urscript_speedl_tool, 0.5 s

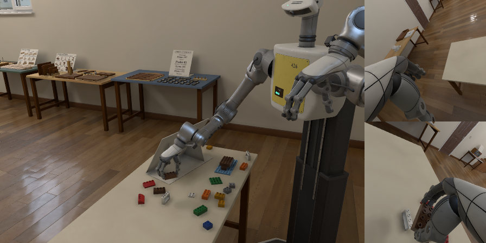R -76 767 1336, 0 100 -1, -92 -1 -40, 58, tips 12 13 134, 26 87 135, 7 87 135, -11 47 60. L 317 250 747, 0 100 0, 95 0 32, 104, tips 9 10 133, 25 -112 135, 6 -113 135, -11 -113 131. Base. Camera 917, -1 34 94, 100 2 0

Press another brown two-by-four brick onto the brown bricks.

speedl(in_tool([-0.105, -0.209, -0.032, 0.00, 0.00, 0.41]), a=5) # right
rq_move(149) # right
set_thumb([0.000, -0.002, 0.000]) # right
set_index([0.000, 0.000, 0.000]) # right
set_middle([0.000, 0.003, 0.002]) # right
set_ring([0.000, 0.000, 0.000]) # right
speedl(in_tool([0.000, 0.000, 0.000, 0.00, 0.00, 0.00]), a=5) # left
rq_move(0) # left
set_thumb([0.000, 0.000, 0.000]) # left
set_index([0.000, 0.000, 0.000]) # left
set_middle([0.000, 0.000, 0.000]) # left
set_ring([0.000, 0.000, 0.000]) # left
set_base([0.000, 0.000, 0.000])
